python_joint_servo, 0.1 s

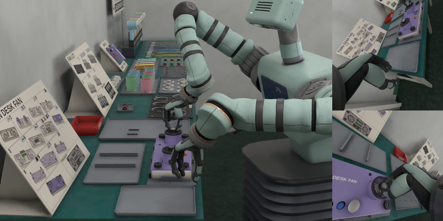R joints 138 51 -119 134 -128 95 -58, 430 -152 93, 1 0 -100, 70 -71 1, 9, tips 12 23 104, 14 52 105, 5 38 53. L joints 73 98 -56 107 137 -64 -15, 506 320 137, 0 0 -100, -58 82 0, 31, tips 13 -18 104, 20 -61 106, 5 -62 105. Torso joints 153. Base. Camera 781 1331 618, -21 -93 -29, -98 22 -1
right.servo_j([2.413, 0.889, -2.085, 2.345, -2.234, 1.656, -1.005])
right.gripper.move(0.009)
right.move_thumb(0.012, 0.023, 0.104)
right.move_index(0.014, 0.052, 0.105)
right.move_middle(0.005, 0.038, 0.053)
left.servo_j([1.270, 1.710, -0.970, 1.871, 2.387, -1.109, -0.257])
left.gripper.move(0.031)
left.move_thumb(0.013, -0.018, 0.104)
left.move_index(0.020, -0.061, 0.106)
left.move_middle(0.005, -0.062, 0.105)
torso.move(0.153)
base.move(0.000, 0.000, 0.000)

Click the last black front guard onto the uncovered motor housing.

right.servo_j([2.420, 0.891, -2.082, 2.348, -2.223, 1.659, -1.013])
right.gripper.move(0.000)
right.move_thumb(0.013, 0.033, 0.101)
right.move_index(0.015, 0.043, 0.102)
left.servo_j([1.272, 1.715, -0.968, 1.875, 2.390, -1.111, -0.256])
left.move_thumb(0.013, -0.017, 0.104)
left.move_middle(0.006, -0.062, 0.105)
